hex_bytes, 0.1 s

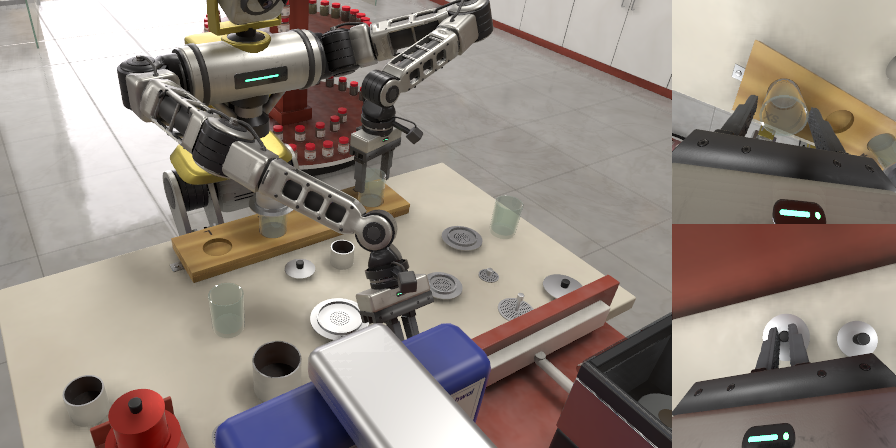R 149 710 640, 30 81 -50, -86 0 -51, 14. L 107 658 1093, 0 100 0, -70 0 -72, 71. Base. Camera 737, 2 58 81, 100 -4 0

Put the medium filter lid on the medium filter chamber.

80F8067407DF7F482BFF180C7F777A8008008005BB800800800
